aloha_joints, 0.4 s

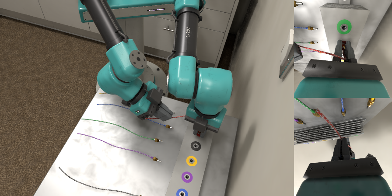R joints -12 61 65 44 31 -88, 809 27 90, 39 70 -61, -87 49 0, 1. L joints -11 77 29 -21 76 -20, 865 122 77, 5 0 -100, 60 80 3, 10. Camera 1203 -97 739, -58 10 -81, 16 99 1
[-0.200, 1.348, 0.511, -0.366, 1.320, -0.357, 0.11, -0.205, 1.072, 1.143, 0.775, 0.536, -1.535, 0.02]

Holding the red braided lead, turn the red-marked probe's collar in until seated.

[-0.200, 1.356, 0.487, -0.356, 1.333, -0.364, 0.26, -0.204, 1.070, 1.146, 0.769, 0.534, -1.530, 0.03]
